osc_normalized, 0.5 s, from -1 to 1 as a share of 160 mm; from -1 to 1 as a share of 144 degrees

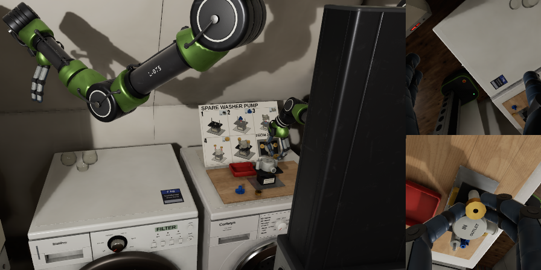R 639 -150 135, -4 -3 -100, -79 -61 5, 19, tips 0 -18 145, 12 17 146, -12 20 146. L 517 680 467, 10 2 -99, 81 -58 7, 126, tips 0 75 145, 12 -74 147, -12 -74 147. Base. Camera -576 375 772, 91 -15 -40, -15 -99 3

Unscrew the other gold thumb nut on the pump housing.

[-0.008, 0.010, -0.008, -0.002, 0.001, 0.232, 0.95, 0.000, 0.008, -0.002, 0.000, -0.007, 0.000, 0.000, -0.009, 0.001, 0.000, 0.000, 0.000, 0.000, 0.000, 0.000, -1.00, 0.000, 0.000, 0.000, 0.000, 0.000, 0.000, 0.000, 0.000, 0.000, 0.000, 0.000, 0.000]
